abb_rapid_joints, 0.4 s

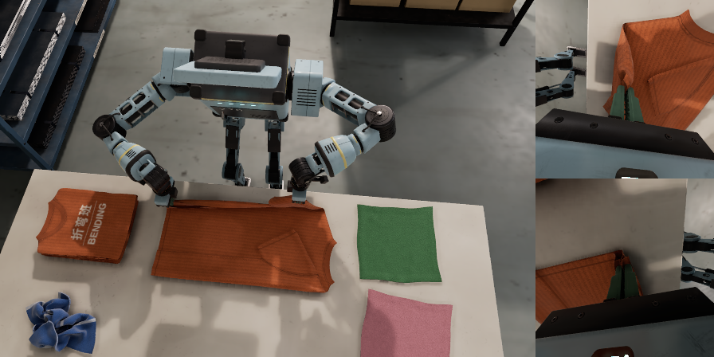R joints 95 52 -72 110 -102 95 -34, 472 -259 874, -1 0 -100, -100 0 1, 3. L joints -37 127 62 119 98 -75 152, 449 249 953, 5 -1 -100, 100 -1 5, 4. Torso joints 407. Base. Camera 1113 243 2418, -45 -7 -89, -11 99 -3
T_ROB_R: MoveAbsJ [94.6,52.0,-72.1,110.4,-101.7,95.0,-34.1], vmax, fine, tool0;
T_ROB_R: g_MoveTo 2.8;
T_ROB_L: MoveAbsJ [-36.9,127.4,61.7,119.3,98.5,-74.9,151.5], vmax, fine, tool0;
T_ROB_L: g_MoveTo 4.1;
Set_torso [407.2];
Set_base [0.0,0.0,0.0];

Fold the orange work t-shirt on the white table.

T_ROB_R: MoveAbsJ [95.5,50.2,-72.0,106.8,-101.8,95.4,-36.0], vmax, fine, tool0;
T_ROB_R: g_MoveTo 0.0;
T_ROB_L: MoveAbsJ [-38.1,131.5,62.4,110.1,98.3,-73.5,146.9], vmax, fine, tool0;
T_ROB_L: g_MoveTo 6.3;
